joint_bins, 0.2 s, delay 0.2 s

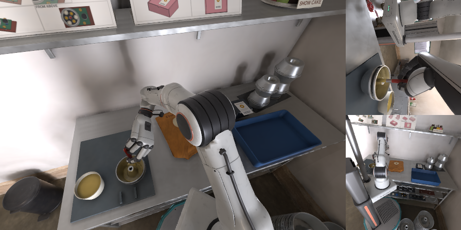R joints -55 41 87 -90 -134 30, 167 479 1033, -67 35 -66, -59 -79 17, 7, tips 20 51 176, 34 78 178, 9 79 179, -14 61 79, -32 60 72. Torso joints 584. Base. Head 26 50. Camera 9 192 1646, 58 28 -77, 44 -90 0

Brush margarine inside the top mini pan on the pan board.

123 130 128 126 136 124 0 128 132 126 128 127 127 128 126 127 128 128 128 128 128 128 128 128 128 128 128 128
